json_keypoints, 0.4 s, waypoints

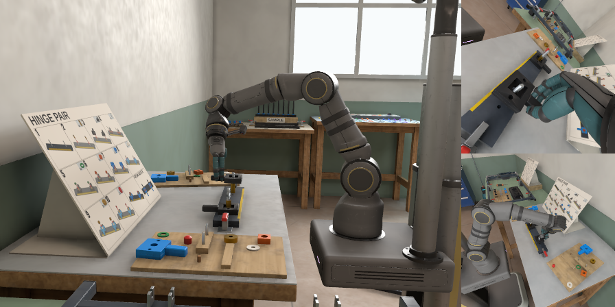R 446 -28 63, -3 1 -100, 2 100 1, 13, tips 13 27 104, 20 52 105, 6 52 105. Base. Camera 336 1143 327, 7 -98 -17, -100 -7 2
{"arm": {"points": [449.2, -29.4, 182.8, 445.4, -44.1, 62.6, 445.9, -11.5, 63.0], "thumb": [13.2, 27.1, 103.9], "index": [19.8, 52.2, 105.1], "middle": [5.6, 52.4, 104.7]}, "base": [0.0, 0.0, 0.000]}

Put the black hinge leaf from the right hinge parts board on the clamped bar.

{"arm": {"points": [448.1, -29.1, 170.8, 445.6, -38.1, 50.7, 445.8, -17.5, 50.9], "thumb": [14.8, 46.5, 96.6], "index": [18.9, 42.5, 101.9], "middle": [4.6, 42.7, 100.7]}}
